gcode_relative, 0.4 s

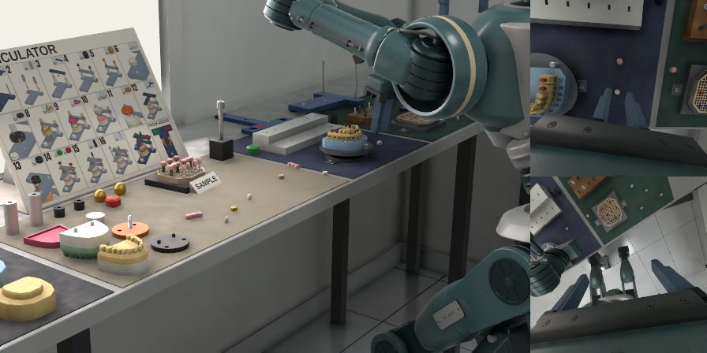R 325 -136 291, 0 0 -100, 0 -100 0, 110. L 375 47 44, 20 3 -98, 15 -99 0, 25. Base. Camera -1057 1313 553, 79 -53 -31, -56 -83 0

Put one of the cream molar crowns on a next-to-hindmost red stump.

T2 G91 G1 X4.9 Y1.5 Z-23.9 A0.0 B0.0 C-1.0 S20.3
